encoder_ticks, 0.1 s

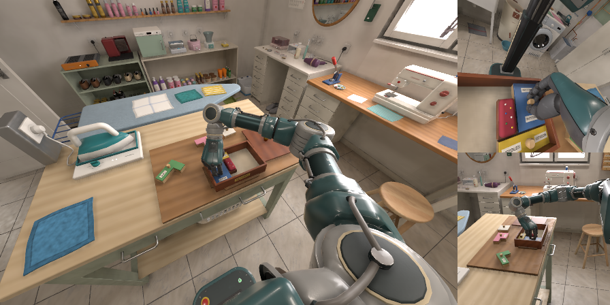R joints 70 43 -76 85 112 -101 -102, 462 -158 59, -5 -3 -100, -83 55 3, 9, tips 14 32 125, 24 56 127, 6 56 125, -10 43 56, -22 42 51. Torso joints 731. Base. Head -26 48. Camera 125 -38 570, 60 -29 -75, -43 -90 0
2841,2540,1184,3014,3320,894,886,9,14,32,125,24,56,127,6,56,125,-10,43,56,-22,42,51,731,0,0,2048,1755,2597

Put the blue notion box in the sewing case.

2847,2541,1187,3017,3325,888,892,13,14,30,125,23,59,127,6,59,125,-10,43,55,-21,42,51,731,0,0,2048,1756,2597
